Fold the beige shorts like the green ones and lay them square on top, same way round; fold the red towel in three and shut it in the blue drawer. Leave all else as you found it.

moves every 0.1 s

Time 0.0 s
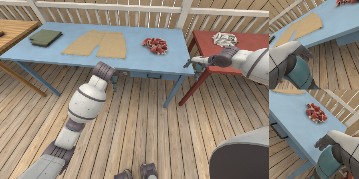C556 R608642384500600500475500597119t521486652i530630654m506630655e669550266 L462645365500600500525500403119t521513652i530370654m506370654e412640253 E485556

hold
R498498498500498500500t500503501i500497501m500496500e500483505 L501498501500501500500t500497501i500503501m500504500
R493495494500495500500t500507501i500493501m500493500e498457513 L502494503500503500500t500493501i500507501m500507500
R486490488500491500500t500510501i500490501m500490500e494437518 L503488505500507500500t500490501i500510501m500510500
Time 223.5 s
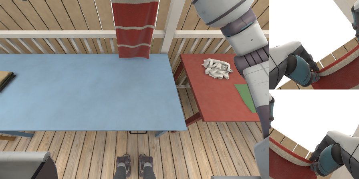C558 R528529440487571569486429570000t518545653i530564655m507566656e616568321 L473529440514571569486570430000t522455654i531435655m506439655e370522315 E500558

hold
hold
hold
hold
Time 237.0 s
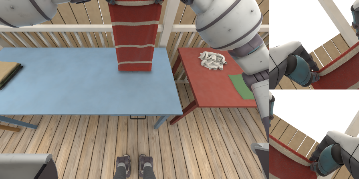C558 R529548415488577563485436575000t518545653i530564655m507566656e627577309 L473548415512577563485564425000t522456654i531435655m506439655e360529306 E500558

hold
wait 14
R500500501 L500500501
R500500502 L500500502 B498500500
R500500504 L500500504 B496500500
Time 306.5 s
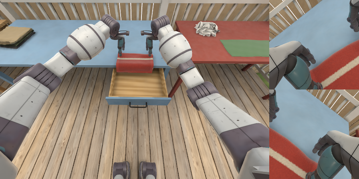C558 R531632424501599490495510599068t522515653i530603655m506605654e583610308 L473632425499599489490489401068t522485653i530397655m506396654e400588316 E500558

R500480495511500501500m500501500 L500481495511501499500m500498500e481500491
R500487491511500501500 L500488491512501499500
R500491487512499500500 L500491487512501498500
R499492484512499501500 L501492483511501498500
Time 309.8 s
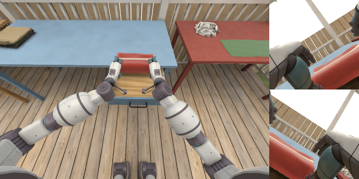C558 R529637379496567574496426567075t521510653i530606655m506605654e600646231 L474637380509567574492574433074t521489653i530395655m506395654e372622257 E500558

Re534480522
Re534478523
Re533477524
R499500500e531476525
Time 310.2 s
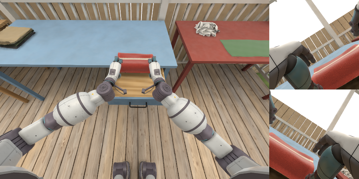C558 R529637379496567574496426567075t521510653i530606655m506605654e613638240 L474637380509567574492574433074t521489653i530395655m506395654e372622257 E500558

Re528475525
R500499501e526474525
R500500501500499500500e525473525
Re523472526
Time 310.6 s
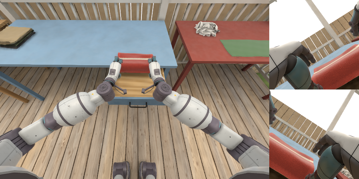C558 R529637380496567574496425567075t521510653i530606655m506605654e624627250 L474637380509567574492574433074t521489653i530395655m506395654e372622257 E500558

R499499500e521472526
Re518472526
Re516472526
Re512477520 L500500500
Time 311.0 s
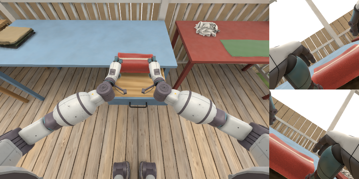C558 R529636379496567575495425566075t521510653i530606655m506605654e631616260 L474637380509567574492574433074t521489653i530395655m506395654e372622257 E500558

hold
R500500500
hold
hold
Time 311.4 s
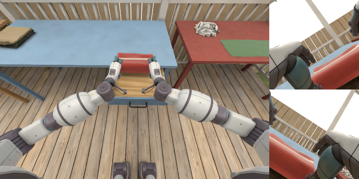C558 R529637380496567574495426567075t521510653i530606655m506605654e633613263 L474637380509567574492574433074t521489653i530395655m506395654e372622257 E500558

R499500501t500499500i500501500m500501500 L500501502t500502500i500499500m500498500
R497501503501500500500t500495500i500504500m500505500 L500502504t500505500i500495500m500495500e500499503
R495502505t500492500i500508500m500508500 L500503506501500499500t500508500i500492500m500492500e502500503
R494504506t500490500i500510500m500511500 L500504507t500510500i500489500m500490500
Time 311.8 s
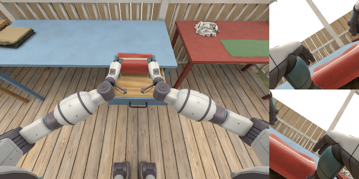C558 R528637381496566575495425566086t521505653i530611655m506611654e631614264 L474638382509566574492575434086t521495653i530389655m505389654e372621258 E500558

R493504508501499501500t500489500i500511500m500511500 L501505508502500500500t500511500i500489500m500489500
R494506509502499500500t500488500i500511500m500511500 L501506509t500512500i500489500m500489500
R495507510502499500500t500489499i500510500m500511500 L501508511502500500500t500511499i500489499m500489500
R496508511502499500500t500490498m500510500e494502505 L500509512502500499500t500509498i500491498m500490500
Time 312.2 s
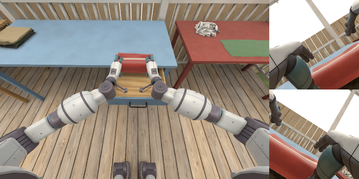C558 R525640385495565576495424564114t521491653i530626655m506625655e628616265 L474640386509565576492576436115t521509653i530374654m505375654e374623258 E500558

R499509511502499500500i500505499e495502505 L500510511502500499500i500495499
R500510511502499500500e495503503 L500511511502500500500
R500512510502500501500t500499500e494506501 L501512510502500500500
R501512511502500501500 L500511510502500500500t501501500
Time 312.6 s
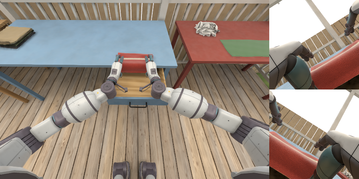C558 R525644389494562578495422562119t521486652i530629654m506630654e626617266 L474644391509562578493578438119t521513652i530370653m505370654e378626259 E500558

R500514510502500500500 L500513510502500500500
R500513511502500500500 L500512510502500500500e507504503
R500512511 L500511511
R501511512501500500500 L500510511501500500500
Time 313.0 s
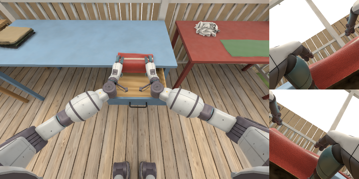C558 R525649394494561579495421561119t521486652i530629654m506630654e623620267 L474649395509561579493579440119t522514652i530370654m505370654e381628260 E500558

R500511512501500500500 L500511511
R500510511 L500510511
R500506507 L500505508
hold
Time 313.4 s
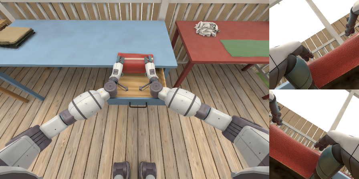C558 R525652398494560580495420560119t521486652i530629654m506630654e620621268 L474652399509560579493580440119t522514652i530370654m505370654e384629261 E500558

hold
hold
hold
hold
hold
hold
R500500500
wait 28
R500503505e498498504 L500503505
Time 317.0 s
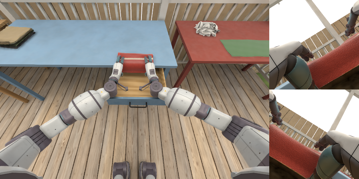C558 R525652398494560580495420560119t521486652i530629654m506630654e620621268 L474652399509560579493580440119t522514652i530370654m505370654e384629261 E500558

R500506511e495499507 L500506510
R500507514e493500507 L500507513
R500507512e494502506 L500506512
R501503510e495501505 L500503511
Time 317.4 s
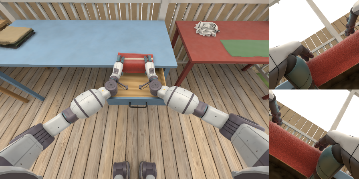C558 R526655402494560580495420560119t521486652i530629654m506630654e618622271 L474655403509560579493580440119t522514652i530370654m505370654e386630263 E500558

R500503508e496500505 L501502508
R500501507 L500501506
R500501505 L500501504
R500500503 L500501503
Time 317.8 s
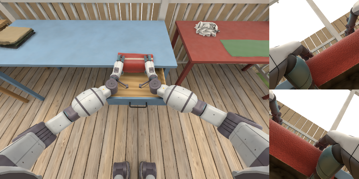C558 R526656405494560580495420560119t521486652i530629654m506630654e616622273 L474656406509560579493580440119t522514652i530370654m505370654e388630265 E500558

hold
L500500500
hold
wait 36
R500498498 L500498498
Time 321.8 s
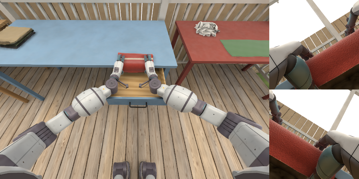C558 R526656406494560580495420560119t521486652i530629654m506630654e616622273 L474656406509560579493580440119t522514652i530370654m505370654e388630265 E500558

R500496495 L500496495
R500494493 L499494493501500500500
R500494493501500500500 L500494493
R500495494 L500495494
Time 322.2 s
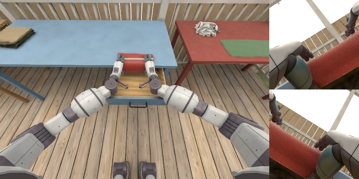C558 R526654403494560580495420560119t521486652i530629654m506630654e618621272 L474654404509560580493580441119t522514652i530370654m505370654e387630264 E500558

R500496495 L500495495
R500497497 L500497496
Le497498501
L500500500
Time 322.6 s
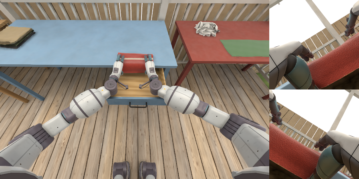C558 R526652402494559580495420559119t521486652i530629654m506630654e618621271 L474652402509560580493580441119t522514652i530370654m505370654e386629263 E500558

R500500500
hold
hold
hold
R500499498t500503501i499497501m500497500 L500499498t500492502i500505501m500503500
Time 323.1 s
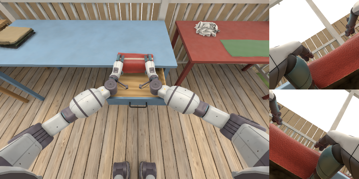C558 R526652402494559580495420559119t521486652i530629654m506630654e619621271 L474652403509560580493580441119t522514652i530370654m505370654e385629264 E500558

R500497497501500500500t500506501i499494501m500493500 L500497497501500499500t500488502i500509501m500507500
R501496496t500509501i500490501m500490500 L499496496t500486501i500511501m500510500
R500496495501500500500t500511501i500490500m500489500 L500496496501500500500t500488500i500510500m500511500
R500496496501500500500t500511500i500490499m500489500 L499496496502500500500t500490500i500510500m500511500
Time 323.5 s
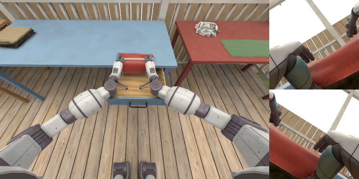C558 R526651400494558581495419558100t521497653i530617655m506618654e619621270 L474650401510559580493581442094t522498653i530384655m505382654e385629262 E500558

R500496496501500501500t500511500i500490500m500489500 L500496496t499490500i500510500m500511500
R501496496502500501500t500510500i500490500m500489500 L499496496501500500500t499493500i500511500m500511500
R500496496t500510500i500490500m500489500 L499496496501500500500t500495500i500510500m500511500
R500497497t500503500i500499500m500499500 L499497496t500497500i500504500m500505500
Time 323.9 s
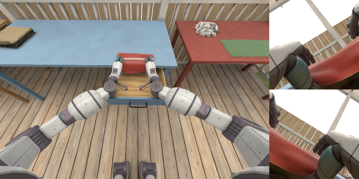C558 R526649399493557582495418557075t521510653i530605655m506605654e620621268 L474649399510557581493582443073t521490653i530397655m505395654e384629261 E500558

R500496497501500500500t501514500i500492500m500496500 L500497497501500500500t500497500i500503500m500505500
R500496497t500499500i500498500e502497501 L500496497501500500500t500497500
R500496497501500500500t500502500i500496500m500495500 L500497497501500500500t500497500
R500496498501500500500t500504500i500497500m500498500 L500496497501500500500t500493500i500505500m500502500
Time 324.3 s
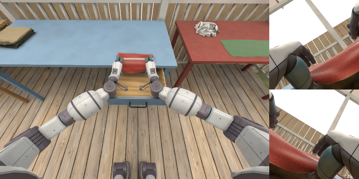C558 R526648397493556583495417556069t522513654i530602655m506602654e621621268 L474647398510556582493583444068t521486653i530398655m506398654e383629260 E500558

R500498497501500500500t501519498i500489499m500495499 L500498497501500500500t500499500i500501500m500501500
R500497497t500501500i501500500m500499500 L500497497t500497500i500503500m500502500
R501497497501500500500i500503500 L500497497501500500500t500502500i500498500m501500500
R501497498 L500496498
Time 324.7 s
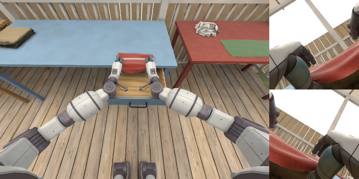C558 R526646396493555583495416554062t522517654i530600655m506600654e622621267 L474646397510555583493584445064t521484653i530400655m506399654e383629259 E500558

R500497498m500501500 L500497499m500499500
R500497499 L500497499
R500498499 L500498499
hold
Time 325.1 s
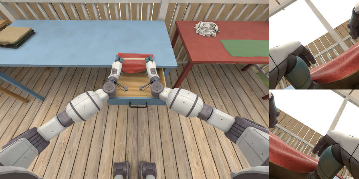C558 R526645396493555583495416554065t522515654i530601655m506601654e622621267 L474645397510555583493584446066t521485653i530399655m506399654e382629259 E500558

hold
hold
R500500498501500500500t500504500i500497500m500497500 L500500498501500500500t500496500i500503500m500503500
R500500497502500500500t500505500i500495500m500495500 L500500497502500500500t500495500i500505500m500505500e498500498
R501500496502500500500t500505500 L499500496502500499500m500505500e498500498
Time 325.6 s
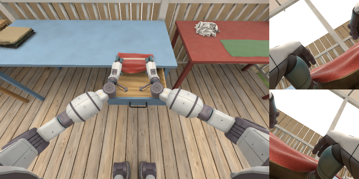C558 R526645395493553584495415553059t522518654i530597655m506598654e622621267 L474645396510553584493585447059t522482653i530402655m506402654e382629258 E500558

R501499496502500500500t500504500i500495500m500495500 L499499496502500499500t500496500i500505500m500505500
R500499496502500500500t500504500i500495500m500495500 L500499496502500500500t500496500i500505500m500505500
R500500497502500500500t500504500i500495500m500495500 L500500497502500500500t500496500i500506500m500505500
R500500497502500500500t499504500i500495500m500495500 L500500497502500500500t500496500i500506500m500505500
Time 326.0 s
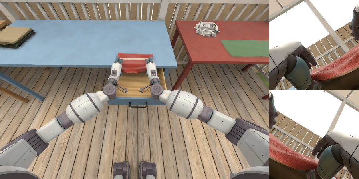C558 R526645393493551586495414551049t522522654i530592655m506592654e622621265 L473645394511551585494586449049t522478653i530409655m506408654e382630257 E500558

R500500497502500500500t499504500i500495500m500495500 L499500497502500500500t500496500i500506500m500505500
R500499497503500500500t499505500i500495500m500495500 L500499497502500500500t500496500i500506500m500505500
R500499497t500505500i500495500m500495500 L500499497503500500500t500495500i500506500m500505500
R500500497502500501500t500505500i500495500m500495500 L500500497t500495500i500506500m500505500
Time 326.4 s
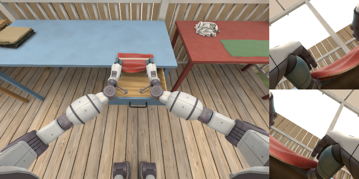C558 R526644392493548587495413548039t521527654i529586655m506587654e622622264 L473644393511549587494587452039t522474654i530415655m506413654e382630256 E500558

R500501497502500501500t500506500i500495500m500495500 L499502497502500499500t499495500i500506500m500505500
R500502498t500506500i500494500m500495500 L499502498t499495500i500506500m500505500
R500502498t500506499i500494500m500495500 L500502498t500495500i500506500m500505500
R501502498t500506499i500494500m500495500 L500501498t500494500i500506500m500505500
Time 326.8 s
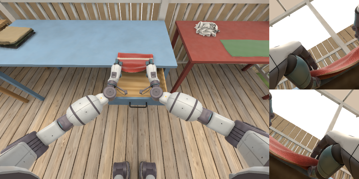C558 R526645391493547588496412547025t522534653i529579655m506580654e622623263 L473645392511547588495588453025t521467654i530423655m506420654e382631254 E500558

R501502498t500505500i500494500m500495500 L500502498t500494500i500506500m500505500
R500501498i500494500m500495500 L500502498t500494500i500506500m500505500
R500501498t500504500i500494500m500495500 L500502498t500494500i500507500m500505500
R500502498t500505500i500494500m500495500 L500502498t500494500i500507500m500505500
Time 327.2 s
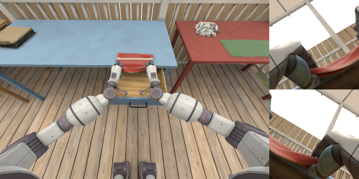C558 R526646390493547588496412547014t522538653i529572655m506574654e622623263 L473646391511547588495588453012t522461654i530430655m506426655e382631254 E500558

R500502499t500506500i500494500m500495500 L500501498t500494500i500507500m500505500
R500501499t500505500i500493500m500495500e501498502 Lt500493499i500508499m500505500
R500501499t500506500i500493500m500495500 L500501499t500492499m500506500
Rt500508499i500491498m500494499 Lt500496499m500506500
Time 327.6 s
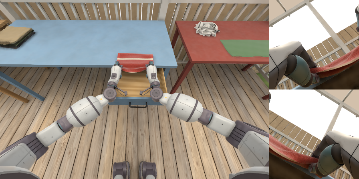C558 R526646390493547588496412547007t522541655i530568656m506569655e623623263 L473646391511547588495588453006t522459655i530434656m506431655e382631253 E500558

Rt500504499m500494500 Lm500506500
Ri500495498m500494499 Lm500507499
Rm500494499 Lt500487497i500509497m500504498
Rt501515496i500492497m500497498 Lt502473491i499518493m501507495
Rt502529491i499484494m501494496 Lt504461485i498526489m501511493
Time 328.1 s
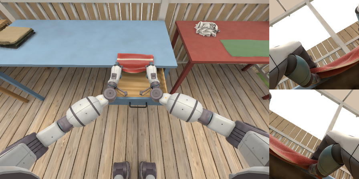C558 R526646390493547588496412547005t521538655i530562655m505564655e623623263 L473646391511547588495588453004t522459655i530435656m506435655e382631253 E500558

Rt504542484i498476489m501490494 Lt504458482i498528487m501513493
Rt505544482i498475488m501489494
hold
Rt504542482
R500499500 L500499500
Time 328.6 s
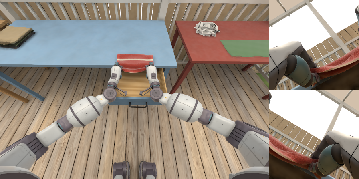C558 R526646390493547588496412547001t522541654i530563655m506563654e623623263 L473646391511547588495588453001t523459654i530436655m505437654e382631253 E500558

R500496500498500499500 L499496500498500501500
R500492500496500499500i498473487 L499492500496500501500
R501487500494500500500 L499487500494500501500
R500483500492500500500 L499483500492500501500
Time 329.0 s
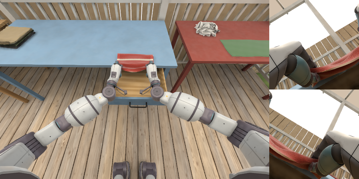C558 R526644390493551586496414551001t522541654i530563655m506563654e624621263 L473643391510551585494586449001t523459654i530436655m505437654e380630254 E500558

R501478501489500499500e512483510 L499478501490500501500e485482515
R501474501487499498500e514478515 L500475501488501501500e482477521
R501472502486499498500e514475518 L500473502486501502500t504458482e482473526
R500473501485499499500e512475520 L500474501485501502500e483471528
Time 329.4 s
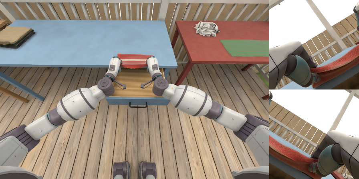C558 R527635390494565576494424564001t522541654i530563655m506563654e629614268 L473634391510565576492576436001t523459654i530437655m506438654e374621262 E500558

R501471502485499499500e511472522 L500472502485501502500
R501472501485499498500e510471522 L501474501485502502500
R502473502485499498500e509470523 L502473502485502502500
R502474501485499499500 L503474502484501502500
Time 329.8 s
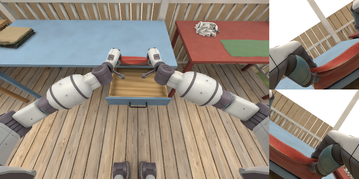C558 R527625390494577563492436577001t522541654i530563655m506563654e633602277 L473625391509577563489564424001t523459655i530437655m506438653e369609273 E500558

R503476502484498499500 L503476503484501502500
R503476502484498498500 L503476502485502502500
R504477502485498498500 L504478501485502503500
R505479500485499498500 L505479501485502503500
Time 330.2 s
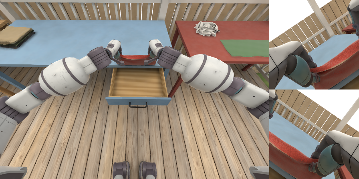C558 R528615390495590543489456589001t522541654i530563655m506562654e634591286 L474615391507590543486544411001t523459655i530437655m506439653e369599285 E500558

R507481499485499498500e503473517 L507481500485502502500
R507483499486498498500e502474515 L507483499486501502500
R507486499488498498500e501479511 L507486499488501502500
R506488498490499499500e500484509 L506488499490501502500
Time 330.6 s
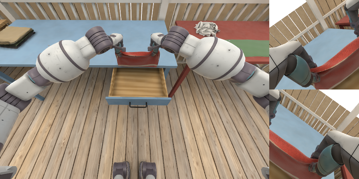C558 R531608389497597526486474596001t522541654i530563655m506562653e635582291 L477608390505597525483526405001t523460655i530438655m506439653e373592295 E500558

R504493498492499499500 L505492499492501502500
R503495499494499499500 L503494499495501501500
R502496500 L501496500
L500499500499500500500
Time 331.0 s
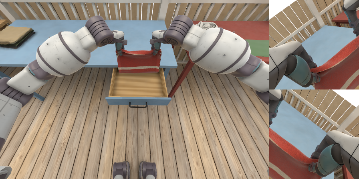C558 R533606388498598518485482597001t522541654i530563655m506562653e635578293 L478606389504598517481518403001t523460655i530438655m506440652e375589299 E500558

hold
hold
hold
hold
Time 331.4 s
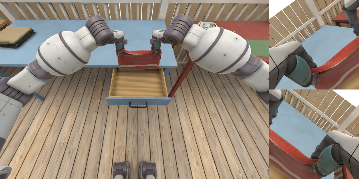C558 R533606388498598518485482597001t522541654i530563655m506562653e635578293 L479606389504598517482517403001t523460655i530438655m506440652e376589299 E500558

hold
hold
hold
hold
